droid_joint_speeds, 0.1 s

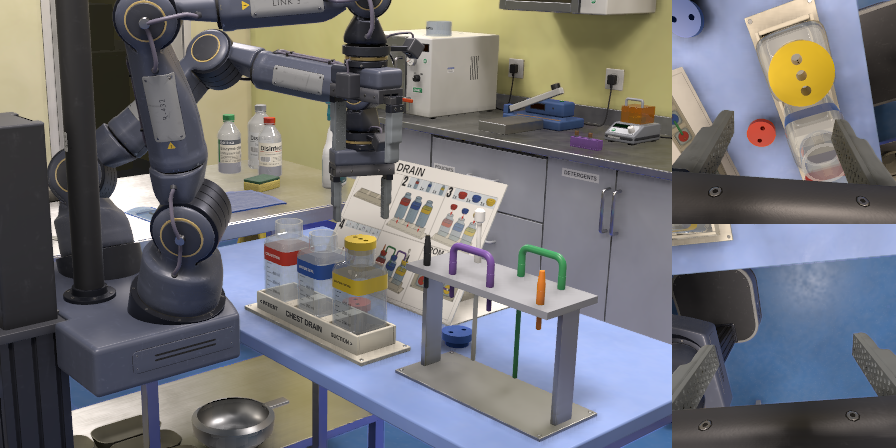R joints 45 -19 10 92 -13 95 -38, 227 -430 1270, 0 0 -100, 0 -100 0, 110. L joints -39 61 26 59 -32 82 -47, 414 -207 1095, -1 -2 -100, -92 39 1, 80. Torso joints 588. Base. Camera -694 -1498 1534, 61 75 -26, 78 -63 1

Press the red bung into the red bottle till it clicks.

[0.00, 0.00, 0.00, 0.00, 0.00, 0.00, 0.00, 0.00, 0.43, -0.03, 0.24, 0.03, -0.09, 0.08, -1.40, 0.27, 0.000, 0.000, 0.000, 0.00]
